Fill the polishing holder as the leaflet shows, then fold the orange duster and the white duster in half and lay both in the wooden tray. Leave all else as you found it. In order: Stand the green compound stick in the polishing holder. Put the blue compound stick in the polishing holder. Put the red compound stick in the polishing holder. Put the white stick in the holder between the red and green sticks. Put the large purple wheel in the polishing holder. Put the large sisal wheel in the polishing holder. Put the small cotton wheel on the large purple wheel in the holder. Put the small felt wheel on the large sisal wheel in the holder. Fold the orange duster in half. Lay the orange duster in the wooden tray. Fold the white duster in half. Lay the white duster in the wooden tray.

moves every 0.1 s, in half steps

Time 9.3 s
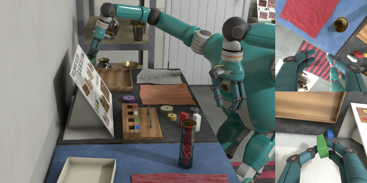C522 R445620661463593491524500403007t500488643i512518646m488507643e522581712 L567608488499600500446500584031t500525645i512476647m488476647e641564491

R582494429500466500500
R583504428499466498500
R582508429499466498500
R580510430500468497500
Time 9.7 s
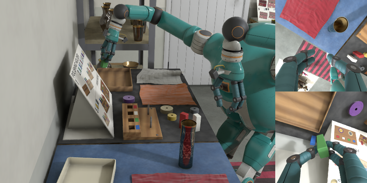C522 R463621645466592482548500412006t500488643i512518646m488507644e525580715 L567608488499600500446500584031t500525645i512476647m488476647e641564491

R580510428502466499500i500468484m500490495
R579510423500466500500
R578510422499466498500e488492482
R570510418499466498500e480488472
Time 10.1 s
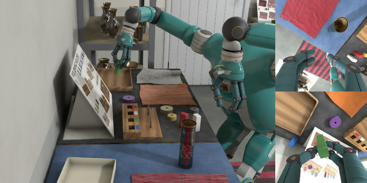C522 R480623629472593475568500427006t500488643i512518646m488507644e524580713 L567608488499600500446500584031t500525645i512476647m488476647e641564491

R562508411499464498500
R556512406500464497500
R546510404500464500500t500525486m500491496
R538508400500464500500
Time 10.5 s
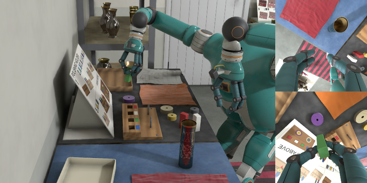C522 R492625608480593468585500447006t500488643i512518646m488507644e516578702 L567608488499600500446500584031t500525645i512476647m488476647e641564491

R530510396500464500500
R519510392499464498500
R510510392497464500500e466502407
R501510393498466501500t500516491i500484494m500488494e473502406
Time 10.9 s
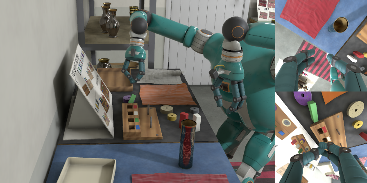C522 R496627585490593464596500472000t500500638i512502640m488504642e507579683 L567608488499600500446500584031t500525645i512476647m488476647e641564491

R497512392498466501500t500487507i500510506m500508504
R495514404500472500500
R497508448500484500500t500488506
hold
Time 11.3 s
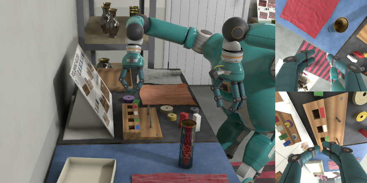C522 R495629569496593463599499489005t500488645i512511646m488510646e504581665 L567608488499600500446500584031t500525645i512476647m488476647e641564491

R500500503m500502501
hold
hold
R502508519497502500500t500498500i500503500m500503500
